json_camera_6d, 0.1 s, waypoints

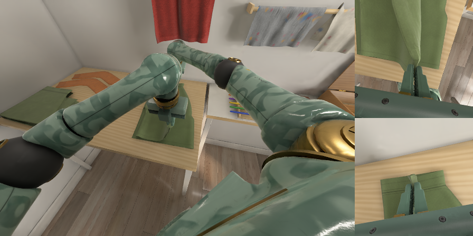R -21 -271 748, -9 19 98, 98 21 5, 4. L -24 14 431, 4 53 85, 97 17 -15, 4. Base. Head -34 49. Camera 1269, 0 -66 -75
{"right": {"position": [-0.021, -0.271, 0.748], "rotation": [0.199, -0.958, 0.208, 0.976, 0.214, 0.050], "gripper": 0.004}, "left": {"position": [-0.024, 0.014, 0.431], "rotation": [0.222, -0.833, 0.506, 0.974, 0.171, -0.146], "gripper": 0.004}, "base": [0.000, 0.000, 0.000], "head": [-0.601, 0.850]}

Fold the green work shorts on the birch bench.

{"right": {"position": [-0.013, -0.258, 0.763], "rotation": [0.176, -0.962, 0.207, 0.971, 0.205, 0.124], "gripper": 0.000}, "left": {"position": [0.001, 0.048, 0.463], "rotation": [0.221, -0.848, 0.481, 0.975, 0.174, -0.141], "gripper": 0.000}, "base": [0.001, 0.000, 0.000], "head": [-0.587, 0.848]}
